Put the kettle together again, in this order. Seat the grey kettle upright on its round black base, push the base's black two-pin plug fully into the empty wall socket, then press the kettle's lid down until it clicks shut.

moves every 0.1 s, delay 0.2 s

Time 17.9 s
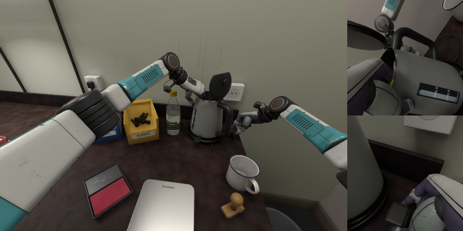C531 R580602384446583489503515599015t514521622i518570623m507532570r492529564l483531556e600557284 L530569392513593535402506520000t517460621i521446620m505447622r488442619l474434608e456541318

R500493497
R499488496
R499484494t505535487i506462487
R499482493
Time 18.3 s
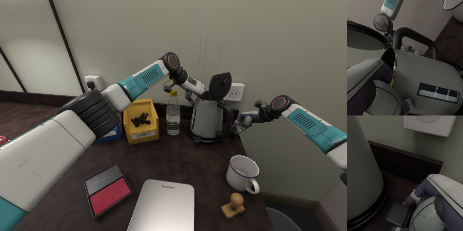C531 R580600384446583489503515599015t514521622i516570623m507533570r492529564l483531556e601557284 L530569392513593535402506520000t516460621i521446620m505447622r488442619l474434608e456541318

R499484494
R499489497
R499494498
hold
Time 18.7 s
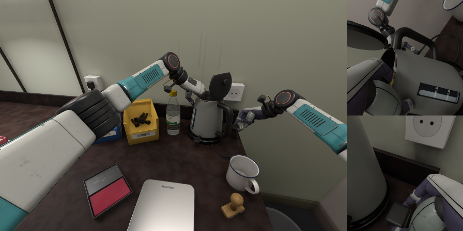C531 R580594382446583489503515599015t514521622i515570623m507533570r492529564l483531556e605556281 L530569392513593535402506520000t516460621i521446620m505447622r488442619l474434608e456541317

R500499499
R501500500
L500500499
hold
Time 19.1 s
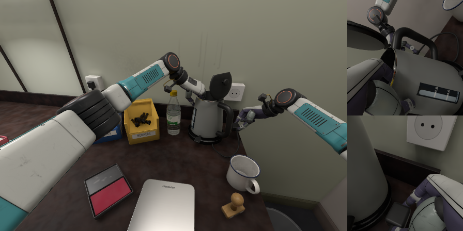C531 R580593381446583489503515599015t514521622i515570623m507533570r492529564l483531556e605556281 L530569392513593535402506520000t516460621i521446620m505447622r488442619l474434608e457541318

hold
hold
hold
R498499500
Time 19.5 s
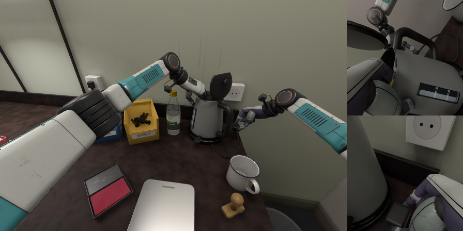C531 R580593381445583489503515599015t514521622i515570623m507533570r492529564l483531556e605556281 L530569392513593535402506520000t516460621i521446620m505447622r488442619l474434608e457541318

R498499501
hold
hold
R506498499502504499500
